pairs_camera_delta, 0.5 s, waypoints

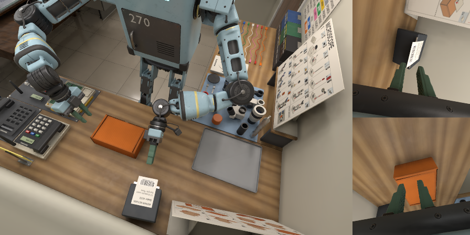R -377 -3 774, 32 62 72, 35 -78 52, 26. L -100 167 719, -21 97 -12, -1 -13 -99, 24. Base. Camera 1612, 7 -53 -85

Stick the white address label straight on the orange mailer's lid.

R: position x=+1 y=+0 z=+0 rotation rx=+0.1 ry=-0.1 rz=+0.1 | L: position x=-10 y=+66 z=-7 | base forward=+0 left=+0 turn_left=+0.0
